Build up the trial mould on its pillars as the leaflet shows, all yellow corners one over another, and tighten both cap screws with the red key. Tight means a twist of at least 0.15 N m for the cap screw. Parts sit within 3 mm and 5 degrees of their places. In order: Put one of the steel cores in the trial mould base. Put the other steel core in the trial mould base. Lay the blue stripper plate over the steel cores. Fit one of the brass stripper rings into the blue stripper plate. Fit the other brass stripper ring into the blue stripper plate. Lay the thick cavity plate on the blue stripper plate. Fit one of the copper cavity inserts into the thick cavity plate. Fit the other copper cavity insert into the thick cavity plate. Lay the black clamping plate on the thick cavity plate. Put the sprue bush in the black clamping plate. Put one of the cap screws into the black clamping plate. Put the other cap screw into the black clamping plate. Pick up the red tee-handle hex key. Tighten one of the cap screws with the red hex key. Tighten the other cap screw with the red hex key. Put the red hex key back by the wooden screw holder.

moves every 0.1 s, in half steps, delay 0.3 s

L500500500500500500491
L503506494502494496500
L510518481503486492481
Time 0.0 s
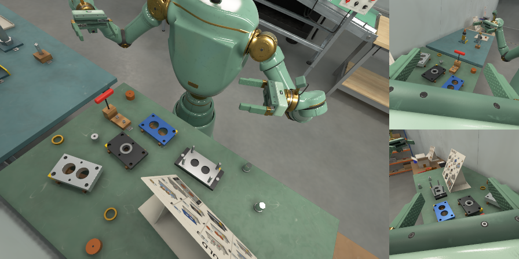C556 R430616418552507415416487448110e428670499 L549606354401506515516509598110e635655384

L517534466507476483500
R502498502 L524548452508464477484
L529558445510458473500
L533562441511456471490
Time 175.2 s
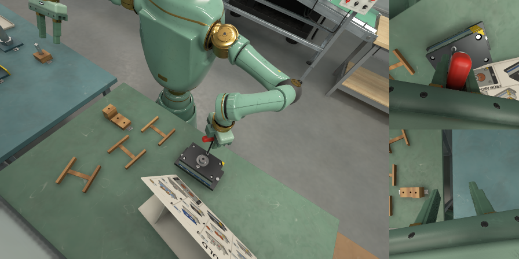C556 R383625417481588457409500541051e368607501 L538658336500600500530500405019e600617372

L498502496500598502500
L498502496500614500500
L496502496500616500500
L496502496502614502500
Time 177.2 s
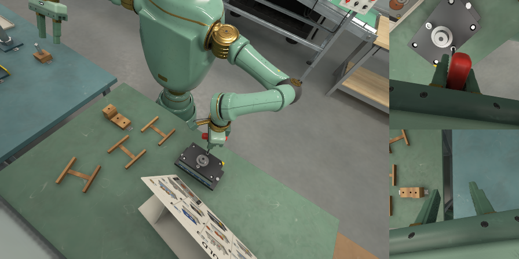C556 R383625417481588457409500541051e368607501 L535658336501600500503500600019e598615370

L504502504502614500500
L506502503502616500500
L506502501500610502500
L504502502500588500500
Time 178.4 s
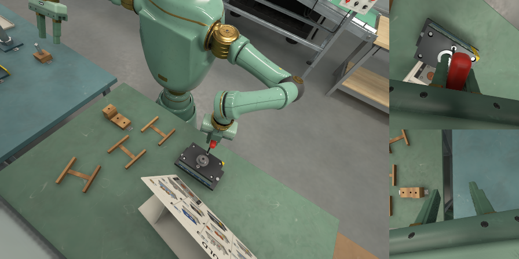C556 R383625417481588457409500541051e368607501 L537657337500600501596500474019e600614372

L494498499500386500500
L496498496498386500500
L498500498500386500500
L498500496500386500500
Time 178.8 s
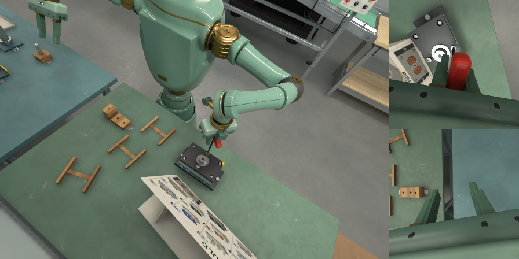C556 R383625417481588457409500541051e368607501 L536657338500600501596500528019e599614371

L497498494500386500500
L499498494498384500500
L502498496498386500500
L502500496500386500500
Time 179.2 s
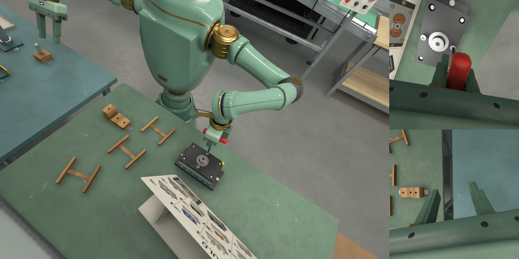C556 R383625417481588457409500541051e368607501 L535656337500600501534500594019e599614370

L504500496500386500500
L504500496500384498500
L506498497500386498500
L506498499500384500500
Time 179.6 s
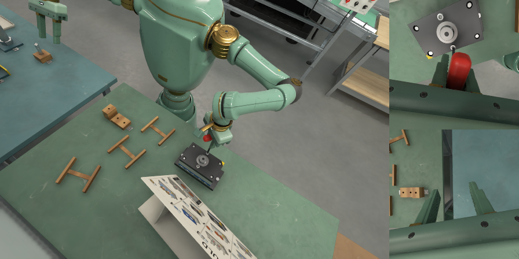C556 R383625417481588457409500541051e368607501 L535656336499600500453500588019e598615370

L506498499498386500500
L506498499498384498500
L506500501500384498500
L504500504500386500500
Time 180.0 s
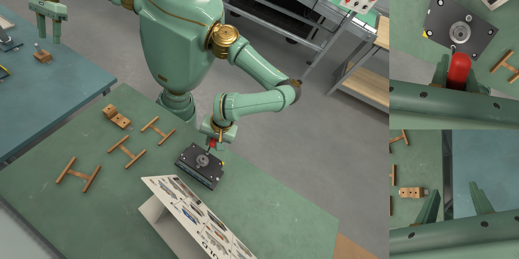C556 R383625417481588457409500541051e368607501 L536657335500600500403500524019e598616370

L505498506500386500500
L505498506500386500500e504496504
L505500506500386500500
L503500506500386500500
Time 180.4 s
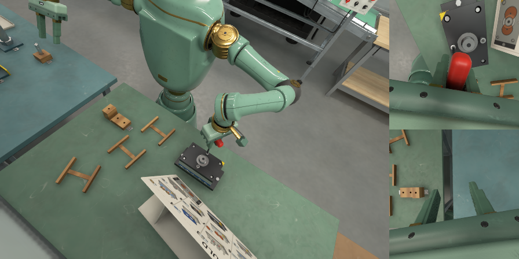C556 R383625417481588457409500541051e368607501 L537657335500600500418500443019e599617371

L501498508500392500500
L501498506500418500500
L500500504500446500500
L500498502500474500500
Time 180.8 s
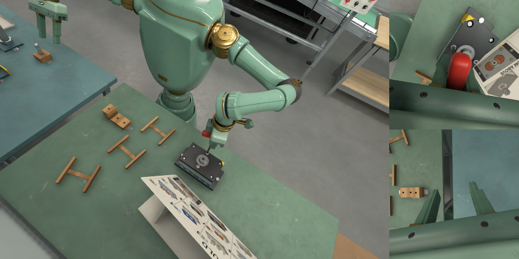C556 R383625417481588457409500541051e368607501 L538657336500600500487500401019e599617371

hold
hold
L500500500
hold
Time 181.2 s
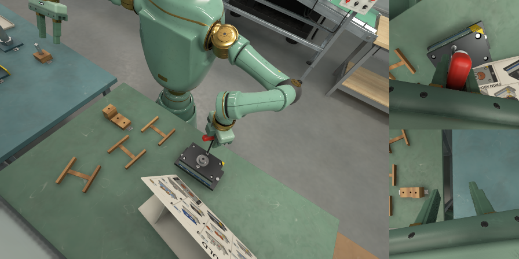C556 R383625417481588457409500541051e368607501 L538657337500600500530500405019e600617372

hold
L502502500
L502506500
L502508500
L500510502
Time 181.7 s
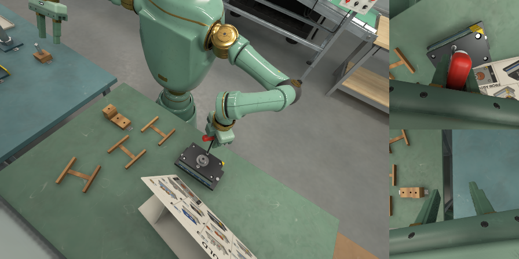C556 R383625417481588457409500541051e368607501 L538657336500600500530500405019e599617371

L500508500
hold
hold
L500502500500518500500
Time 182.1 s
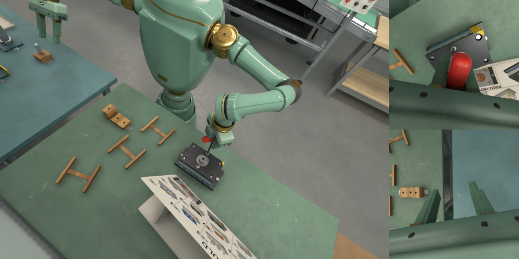C556 R383625417481588457409500541051e368607501 L538659336500600500530500405019e600618372

L500502498500542500500
L500502496500574500500
L500502496500598500500
L497502494500610502500
L497502494500614502500
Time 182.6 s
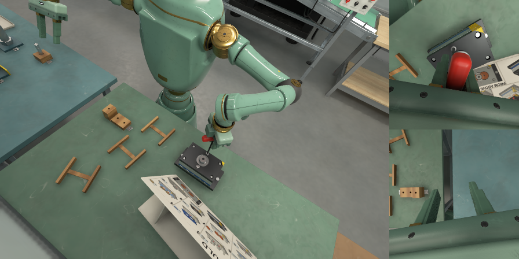C556 R383625417481588457409500541051e368607501 L538659336500600500517500401019e600617372

L496502496500614500500
L494502497500616500500
L494502499500616502500
L494504501500614502500
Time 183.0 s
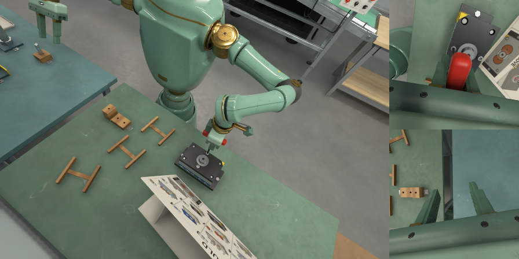C556 R383625417481588457409500541051e368607501 L538659335500600500445500416019e599617371

L494504501500614502500
L492504503502614500500
L494504503502614500500
L494504505502614502500
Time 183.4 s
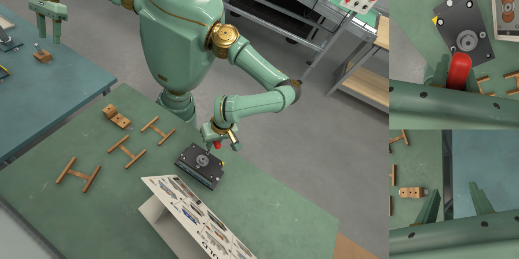C556 R383625417481588457409500541051e368607501 L537659334500600499401500484019e599617371

L497504506502616502500
L497504506502614502500
L499504508502614500500
L499504508502616500500
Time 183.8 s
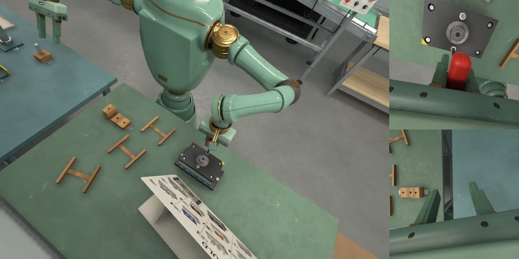C556 R383625417481588457409500541051e368607501 L536659335500600500421500562019e598616370

L501504508502616502500
L503504508502616502500
L505504508502614500500
L505504506502614500500
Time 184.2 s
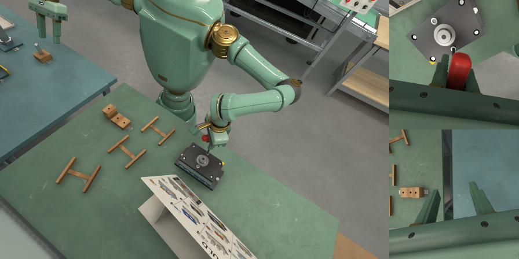C556 R383625417481588457409500541051e368607501 L535659336500600499492501600019e598616370

L505504506502614500500
L506504503502612500500
L506504503502614500500
L506504501502612500500
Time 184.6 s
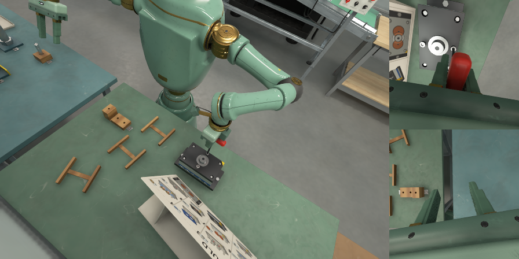C556 R383625417481588457409500541051e368607501 L536659337500600500561501580019e599615371

L506504501500588500500
L504502500500562500500
L502494500500532500500
L500486500500510498500
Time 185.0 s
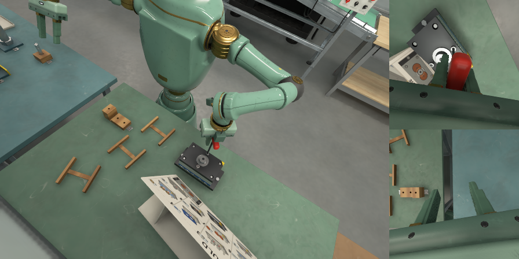C556 R383625417481588457409500541051e368607501 L537659338500600500600500501019e600614372

L500486500500486500500
L498492502500466500500
L498498500500432500500
L496498500500402500500
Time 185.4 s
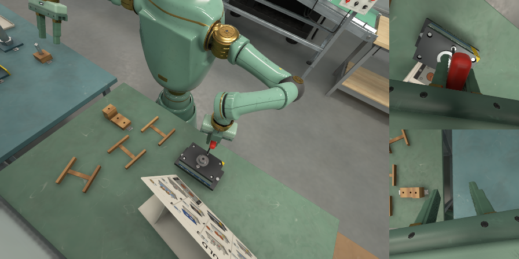C556 R383625417481588457409500541051e368607501 L537658337500600500596500473019e600614372

L494500501500388500500
L494500499500388500500e498498496
L496498496498386500500
L496498496498386500500
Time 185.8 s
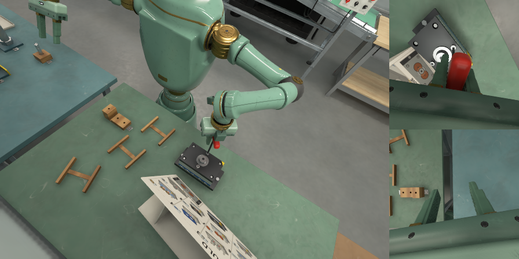C556 R383625417481588457409500541051e368607501 L537657337500600500598500519019e600614371

L496500496500386500500
L498498496500386500500
L500498496500384500500
L501498494500384500500
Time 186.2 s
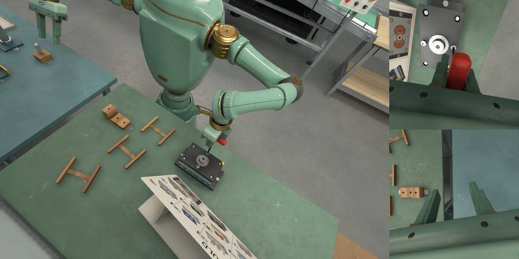C556 R383625417481588457409500541051e368607501 L536657337500600500561500579019e599614371

L503500494498386500500
L504500496498386498500
L504498498500386498500
L504498498500386500500
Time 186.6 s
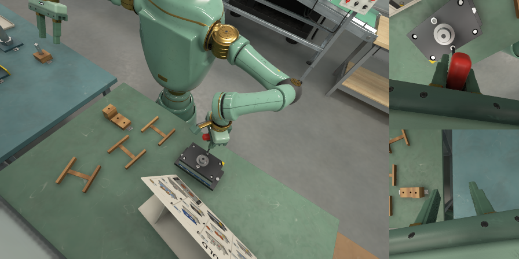C556 R383625417481588457409500541051e368607501 L535657336499600500472499596019e598615370

L506500497500384500500
L508500499500386500500
L506498499500386500500
L506498501500386498500
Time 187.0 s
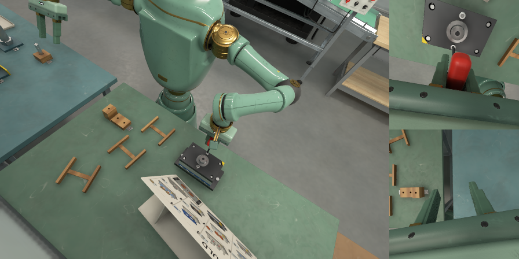C556 R383625417481588457409500541051e368607501 L536657335500600500410500543019e598616370

L506498503500386498500
L507498505498386500500
L505500506498386500500e507496505
L505500506500386500500
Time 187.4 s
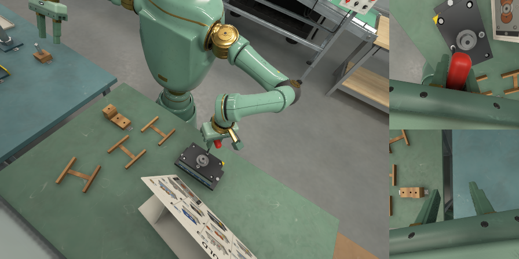C556 R383625417481588457409500541051e368607501 L537657334500600500408500462019e598617370

L503498506500386500500
L501498508500390500500
L501500506500416500500
L500500504500446500500
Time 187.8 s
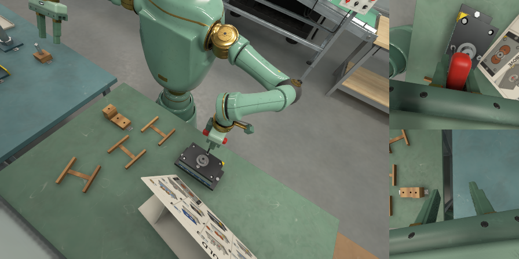C556 R383625417481588457409500541051e368607501 L538657335500600499466499406019e600617371

L500498502500474500500
hold
L500498500500498500500
hold
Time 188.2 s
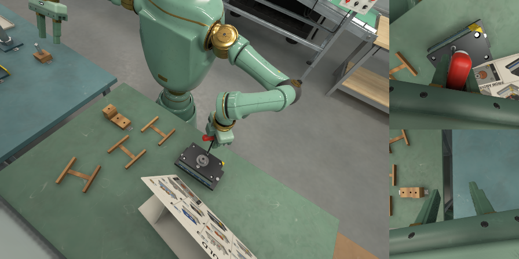C556 R383625417481588457409500541051e368607501 L538657336500600500524500403019e600618372

hold
L500500502
L500504502
L498508502
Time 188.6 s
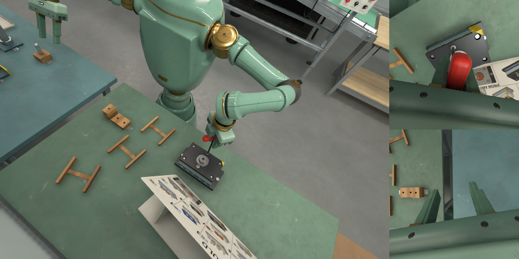C556 R383625417481588457409500541051e368607501 L538657336500600500531500405019e600618372

L498510502
L500508500
L500504500
hold
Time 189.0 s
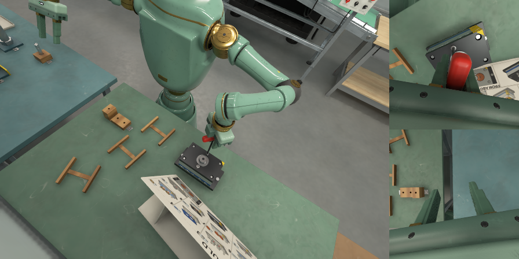C556 R383625417481588457409500541051e368607501 L538658336501600500531500405019e600618372

hold
L500502500500520502500
L500502498500542502500
L500502496500568500500
L500502496500590500500
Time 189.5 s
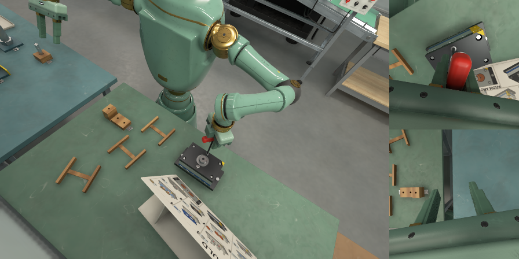C556 R383625417481588457409500541051e368607501 L538659337501600500531500405019e600618372

L498502496500600500500
L498502496500604500500
L496502496502604500500
L496502496502602502500
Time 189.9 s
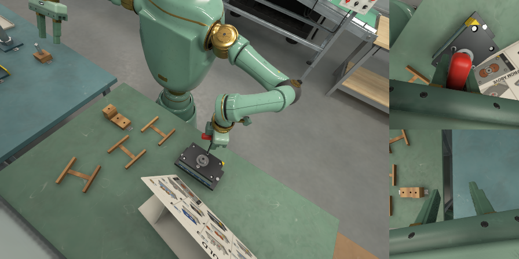C556 R383625417481588457409500541051e368607501 L538659336500600500486500401019e600618372

L496502496502602502500
L496502498500602502500
L494502501500604502500
L494502501500604502500
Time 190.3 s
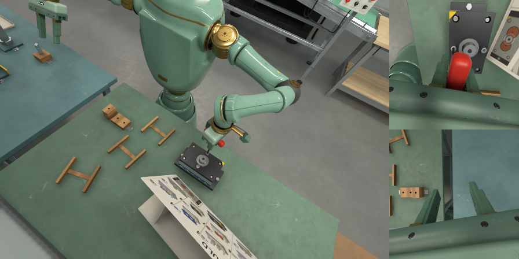C556 R383625417481588457409500541051e368607501 L538659335501600500423500436019e599618371

L494502503500602502500
L494502503500604502500
L494502503502604500500
L494502505502600500500
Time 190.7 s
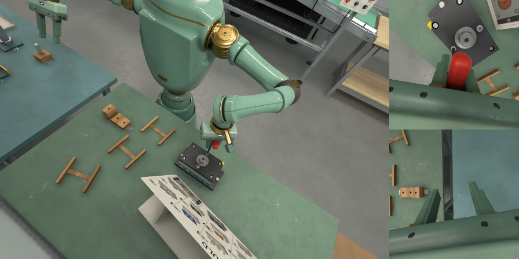C556 R383625417481588457409500541051e368607501 L537659334500600500400500496019e598617370

L496502504500584502500
L498502504500570502500
L498502504502562502500
L498502504502558502500
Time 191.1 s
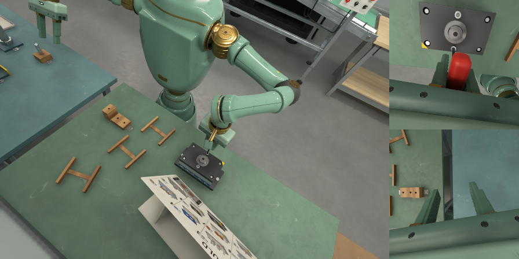C556 R383625417481588457409500541051e368607501 L536659335501600500429501570019e598617370

L498502504502558502500
L500502504500558502500
L500502504500560500500
L500502504500558500500
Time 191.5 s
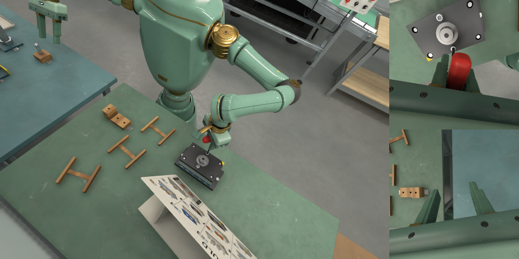C556 R383625417481588457409500541051e368607501 L535659336500600500469500595019e598616370

L500502504502558500500
L500502504502560502500
L500502504502560502500
L500502504500558500500
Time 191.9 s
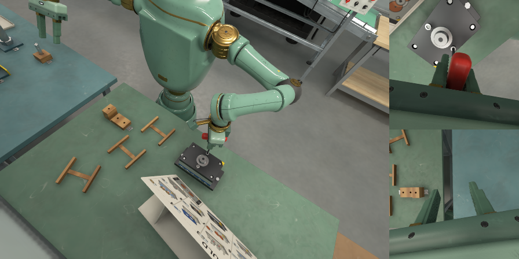C556 R383625417481588457409500541051e368607501 L535659336500600500505500600019e598616370

L502502504500560500500
L500498500500496500500
hold
hold
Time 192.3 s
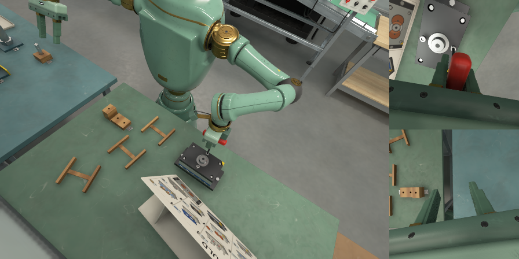C556 R383625417481588457409500541051e368607501 L535659337500600500545500589019e599615371

hold
hold
L500500502500512500500
L502500502500524500500
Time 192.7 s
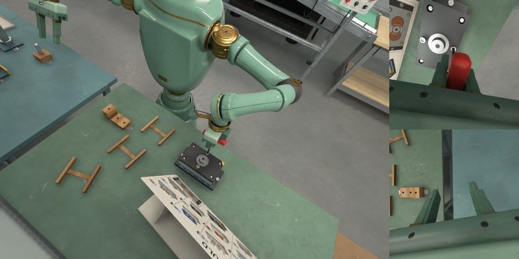C556 R383625417481588457409500541051e368607501 L535659337500600500548500588019e599616371

L502500502500530500500
L502500502500530500500
L500500502500520500500
hold
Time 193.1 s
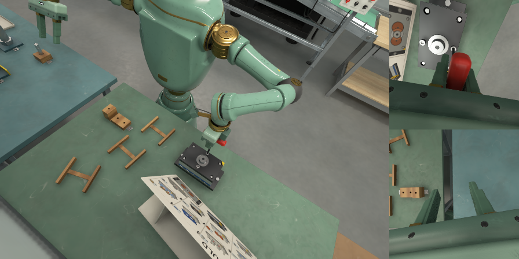C556 R383625417481588457409500541051e368607501 L536659337500600500557500582019e599615371

hold
hold
hold
L500500500500492500500
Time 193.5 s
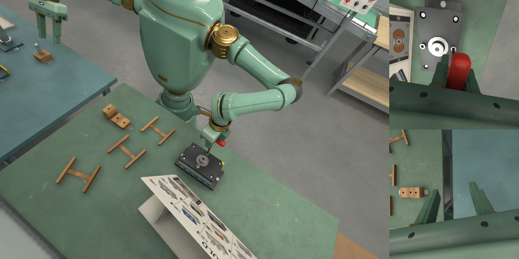C556 R383625417481588457409500541051e368607501 L536659337500600500565500576019e599615371

L500498500500484500500
L500492500500488500500
L500484500
L500478500500498500500
L500476500
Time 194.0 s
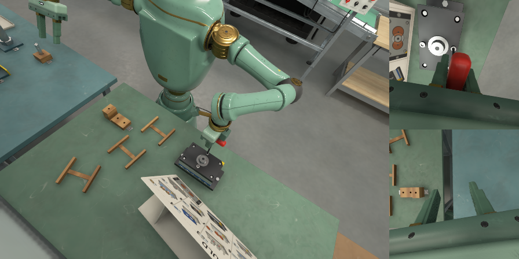C556 R383625417481588457409500541051e368607501 L536659337500600500560500580019e599615371

L500484500
hold
hold
hold
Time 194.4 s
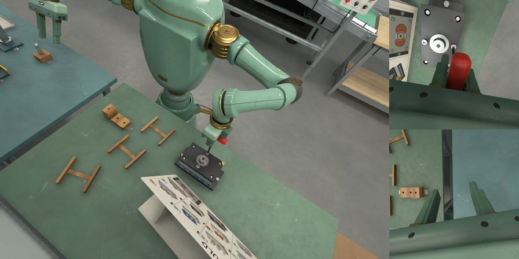C556 R383625417481588457409500541051e368607501 L535655337500600500559500581019e598615370

hold
Le504488502
hold
Le504482502
L500500502e504480502
Le504480502
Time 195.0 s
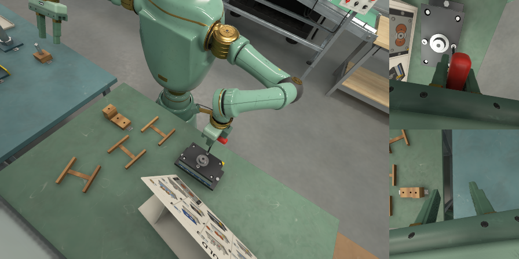C556 R383625417481588457409500541051e368607501 L536654337500600500559500581019e598614370

hold
Re498500500 Le502484502
hold
Re498500500 Le500480502
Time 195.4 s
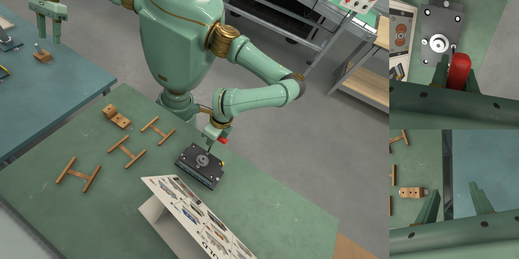C556 R383625417481588457409500541051e368607501 L535654337500600500559500581019e599610371

Re498500500 L500500502e500478502
Le498476504
Le500482504
Le498476504
